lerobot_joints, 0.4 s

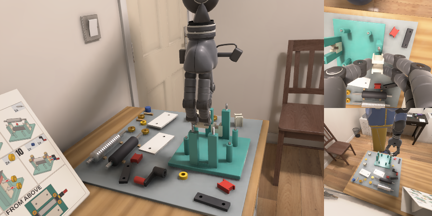R joints 111 16 -113 104 -69 15 107, 723 34 167, 1 0 -100, 35 94 1, 18, tips 0 -21 176, 15 19 178, -15 19 178. Torso joints 715. Camera 778 612 429, 7 -92 -38, -100 -4 -8
{"j1.pos": 110.8, "j2.pos": 15.8, "j3.pos": -112.9, "j4.pos": 103.5, "j5.pos": -68.7, "j6.pos": 14.7, "j7.pos": 107.3, "grip.pos": 12, "thumb_x.pos": 0.0, "thumb_y.pos": -21.3, "thumb_z.pos": 175.9, "index_x.pos": 15.2, "index_y.pos": 18.7, "index_z.pos": 177.7, "middle_x.pos": -15.2, "middle_y.pos": 18.8, "middle_z.pos": 177.8, "t1.pos": 714.6}

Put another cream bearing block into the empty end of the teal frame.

{"j1.pos": 110.4, "j2.pos": 15.9, "j3.pos": -112.9, "j4.pos": 103.7, "j5.pos": -68.7, "j6.pos": 14.4, "j7.pos": 108.7, "grip.pos": 2, "thumb_x.pos": 0.0, "thumb_y.pos": -3.3, "thumb_z.pos": 168.5, "index_x.pos": 15.2, "index_y.pos": 4.1, "index_z.pos": 172.0, "middle_x.pos": -15.2, "middle_y.pos": 4.1, "middle_z.pos": 172.2, "t1.pos": 714.0}
